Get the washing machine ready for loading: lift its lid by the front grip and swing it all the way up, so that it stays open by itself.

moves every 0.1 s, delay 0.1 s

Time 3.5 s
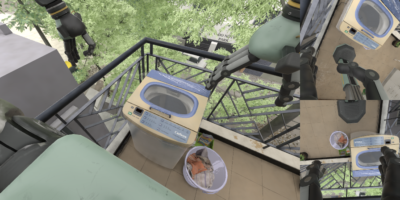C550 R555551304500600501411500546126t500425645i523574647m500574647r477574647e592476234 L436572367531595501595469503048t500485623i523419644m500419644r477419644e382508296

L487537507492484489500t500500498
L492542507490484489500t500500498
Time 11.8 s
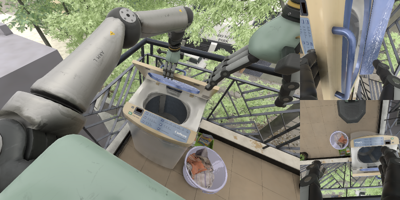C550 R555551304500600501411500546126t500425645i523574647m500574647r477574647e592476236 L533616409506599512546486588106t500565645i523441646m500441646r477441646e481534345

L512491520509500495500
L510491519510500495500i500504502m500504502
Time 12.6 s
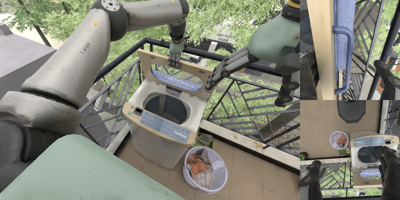C550 R555551304500600501411500546126t500425645i523574647m500574647r477574647e591476234 L541604426522588542541453578109t500563645i523437647m500437647r477437647e471529345

L514489526517500491500
L512491522514500492500r500505501
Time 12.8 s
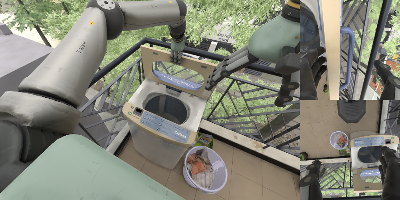C550 R555551304500600501411500546126t500425645i523574647m500574647r477574647e591476234 L545601431527581552538441571106t500563645i523439647m500439647r477439647e468529345

L510493518512500493500
L508495515511500494500
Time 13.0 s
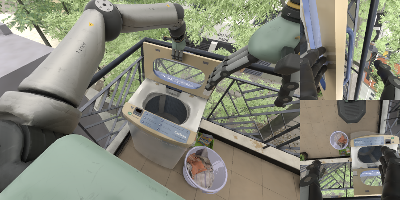C550 R555551303500600500411500546126t500425645i523574647m500574647r477574647e591476234 L548598438533572562534430563105t500563645i523441647m500441647r477441647e466532346

L506497511509500495500
L505498508507500496500m500501500r500501500
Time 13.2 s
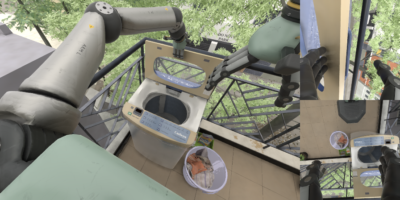C550 R555551303500600500411500546126t500425645i523574647m500574647r477574647e591476234 L549598440535567566531426559103t500563645i523442647m500442647r477442647e466533346

L503499505505500498500i500499500m500498500r500498500
L502500504503500498500i500497499m500497499r500497499
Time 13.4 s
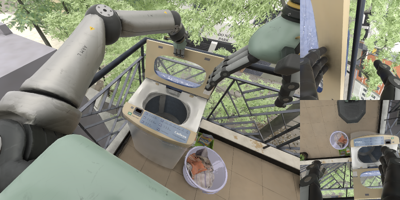C550 R555551303500600501411500546126t500425645i523574647m500574647r477574647e591476234 L551597443537562569529421555103t500563645i523442647m500443647r477443647e466534347

L502500503502500499500m500497499r500497499
Li500499500
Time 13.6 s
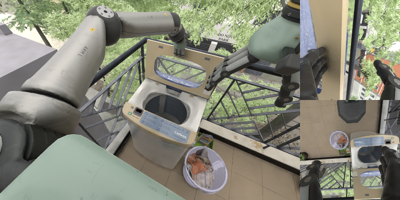C550 R555551303500600501411500546126t500425645i523574647m500574647r477574647e591476234 L551597444537561570528420554105t500563645i523440647m500440647r477440647e466535347

L501502501
hold
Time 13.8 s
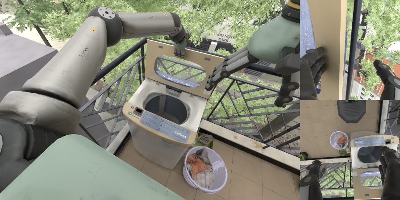C550 R555551304500600501411500546126t500425645i523574647m500574647r477574647e591476235 L551597444537560571528420553106t500562645i523438646m500438646r477439646e466535347

L500502499t500501500i500500501m500499501r500499501
L496501493498500501500t500505500i500496501m500496501r500495501
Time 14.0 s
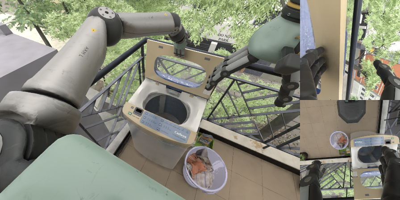C550 R555551304500600501411500546126t500425645i523574647m500574647r477574647e591476234 L551597444537560570528420553106t500562645i523438646m500438646r477439646e466535347

L492499484495500502500t500508500i500492500m500491500r500492500
L487491473492500504500t500508501i500490500m500491500r500490500
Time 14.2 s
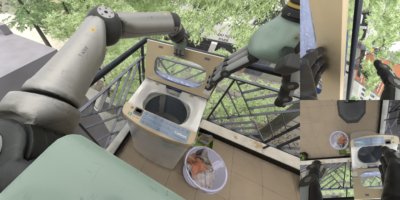C550 R555551304500600500411500546126t500425645i523574647m500574647r477574647e591476234 L551597443537562570529421555110t500564645i523437647m500437647r477436647e466534347

L482483464490500506500t500507501i500492500m500493500r500492500
L480474461489500506500t500505500m500496500r500496500
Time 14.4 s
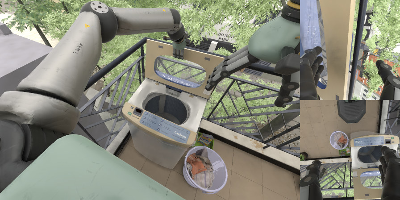C550 R555551303500600500411500546126t500425645i523574647m500574647r477574647e591476233 L548596437535567566531425559122t500570645i523430647m500430646r477430647e462531346

L481471462488500506500t500504499i500499500
L485473470489500506500e499476491
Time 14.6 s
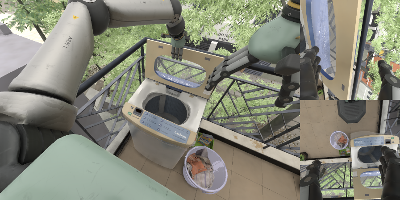C550 R555551303500600501411500546126t500425645i523574647m500574647r477574647e591476233 L543589428531575559535433566126t500574646i523426647m500426646r477426647e456522344

L490479479492500505500
L495488488t500501500
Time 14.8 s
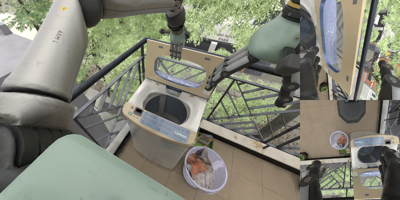C550 R555551303500600501411500546126t500425645i523574647m500574647r477574647e592476234 L540585423529579555536438570126t500575645i523426647m500426646r477426647e456519344

L498495495498500501500
hold
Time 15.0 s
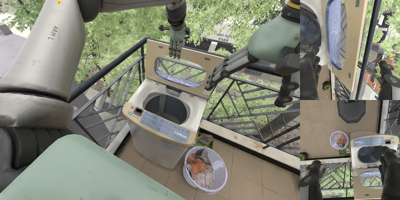C550 R555551303500600500411500546126t500425645i523574647m500574647r477574647e591476234 L539582420527581552538442572126t500576645i523426647m500426646r477426647e456517343

hold
hold
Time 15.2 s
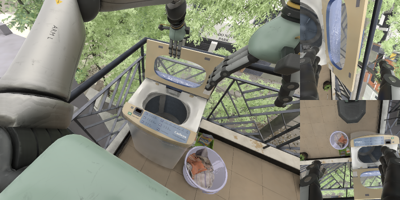C550 R555551303500600500411500546126t500425645i523574647m500574647r477574647e591476234 L539582420527581551538442572126t500576645i523426647m500426646r477426647e456517342

hold
hold
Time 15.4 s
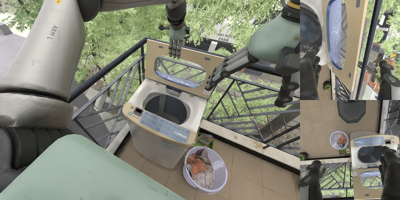C550 R555551303500600500411500546126t500425645i523574647m500574647r477574647e591476234 L539582420527581551538442572126t500576645i523426647m500426646r477426647e456517342

hold
hold
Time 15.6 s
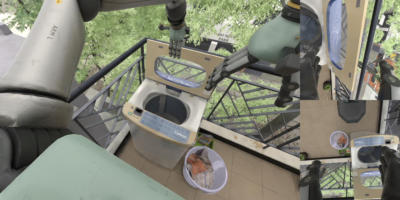C550 R555551303500600501411500546126t500425645i523574647m500574647r477574647e591476234 L539582420527581551538442572126t500576645i523426647m500426646r477426647e456517342

hold
hold
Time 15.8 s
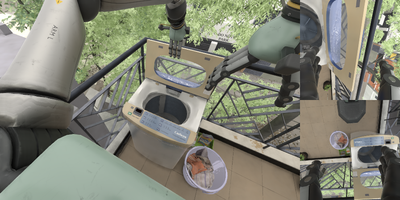C550 R555551303500600501411500546126t500425645i523574647m500574647r477574647e591476234 L539582420527582551538442572126t500576645i523426647m500426646r477426647e456517342

hold
hold
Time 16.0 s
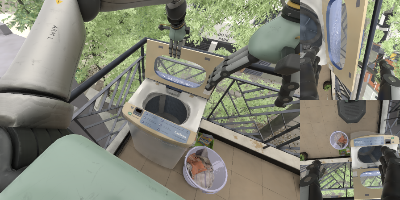C550 R555551303500600500411500546126t500425645i523574647m500574647r477574647e591476234 L539582420527582551538442572126t500576645i523426647m500426646r477426647e456517342

hold
hold
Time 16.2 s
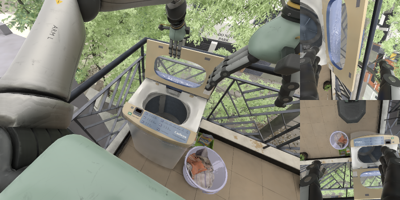C550 R555551303500600500411500546126t500425645i523574647m500574647r477574647e591476234 L539582420527582551538442572126t500576645i523426647m500426646r477426647e456517342

done
